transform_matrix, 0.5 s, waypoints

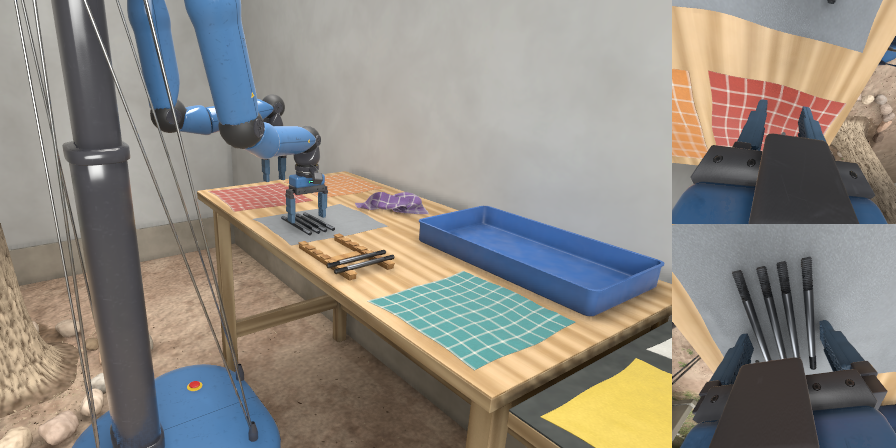R 418 2 30, 0 0 -100, 100 1 0, 94. L 420 221 101, -1 0 -100, -100 0 1, 45. Base. Camera -265 -1200 478, 52 79 -32, 84 -54 1
right matrix: -0.009 1.000 -0.005 0.418 1.000 0.009 -0.004 0.002 -0.004 -0.005 -1.000 0.030; gripper: 0.094
left matrix: 0.004 -1.000 -0.005 0.420 -1.000 -0.004 0.004 0.221 -0.004 0.005 -1.000 0.101; gripper: 0.045
base: 0.000 0.000 0.000

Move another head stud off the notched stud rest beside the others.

right matrix: -0.010 1.000 -0.003 0.417 1.000 0.010 -0.005 0.002 -0.004 -0.003 -1.000 0.017
